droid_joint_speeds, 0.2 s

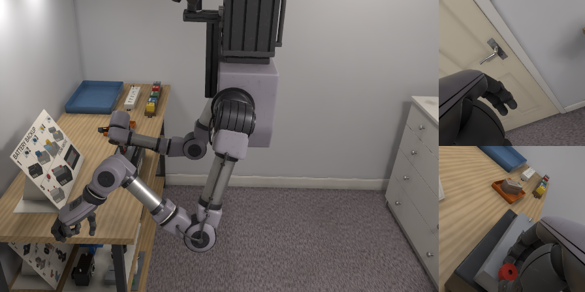R joints 16 -5 87 -42 -98 80, 483 -343 149, 0 0 -100, 5 -100 0, 17, tips 15 31 124, 22 64 125, 5 62 125, -12 43 55, -28 40 51. L joints 10 16 126 5 -100 20, 469 350 281, 0 0 -100, -96 -26 0, 60, tips 15 -9 124, 24 -84 125, 5 -84 125, -11 -40 66, -27 -37 59. Torso joints 789. Base. Camera 110 1257 1099, -3 -87 -50, -100 1 4

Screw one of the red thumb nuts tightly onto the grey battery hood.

[0.07, -0.01, -0.13, -0.04, -0.16, 0.33, 0.99, 0.000, 0.000, 0.000, 0.000, 0.000, 0.000, 0.000, 0.000, 0.000, 0.000, 0.000, 0.000, 0.000, 0.000, 0.000, -0.01, 0.01, 0.01, 0.00, 0.00, 0.01, 0.37, 0.000, 0.000, 0.000, 0.000, 0.000, 0.000, 0.000, 0.000, 0.000, 0.000, 0.000, 0.000, 0.000, 0.000, 0.000, 0.000, 0.000, 0.000, 0.00]
